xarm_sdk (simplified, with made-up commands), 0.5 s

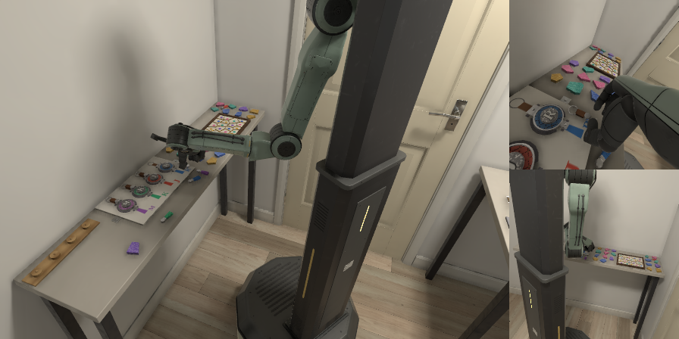R 448 278 36, 22 7 -97, 53 -85 5, 10, tips 22 35 129, 24 78 131, 8 52 90, -13 48 80. Base. Camera -522 680 787, 64 -48 -60, -58 -81 3
arm.set_servo_cartesian([448.3, 278.0, 35.9, 176.9, -12.9, 32.8])
arm.set_gripper_position(77)
arm.move_thumb(22.4, 35.5, 129.1)
arm.move_index(23.7, 77.7, 130.9)
arm.move_middle(8.2, 52.4, 89.8)
arm.move_ring(-13.3, 48.3, 79.9)
base.move(0.0, 0.0, 0.0)

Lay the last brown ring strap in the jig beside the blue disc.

arm.set_servo_cartesian([461.0, 276.4, 16.1, 176.9, -12.8, 32.9])
arm.set_gripper_position(79)
arm.move_thumb(22.3, 35.1, 129.2)
arm.move_index(23.5, 77.9, 130.9)
arm.move_middle(7.7, 52.5, 89.6)
arm.move_ring(-13.3, 48.7, 79.8)
